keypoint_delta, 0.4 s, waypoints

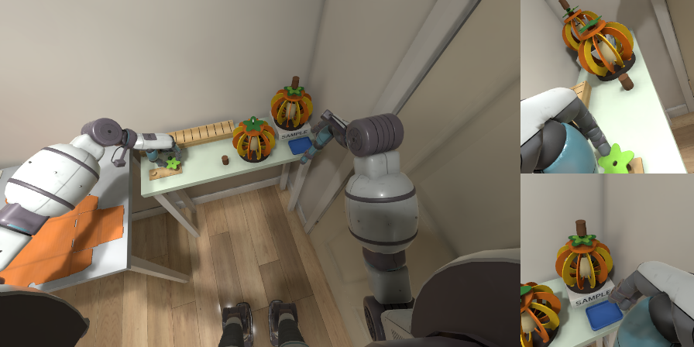R 164 547 434, -47 88 9, 41 12 91, 119, tips 21 -14 152, 30 130 154, 6 130 155. L -349 702 477, 3 100 3, -83 4 -55, 17, tips 22 -31 153, 23 -82 155, 9 -54 86. Base. Camera 758, 0 86 51, 100 0 0

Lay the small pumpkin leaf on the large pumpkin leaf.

R500500500 L612427539513500509488501493t501495499i501504499m500500500 B500500500
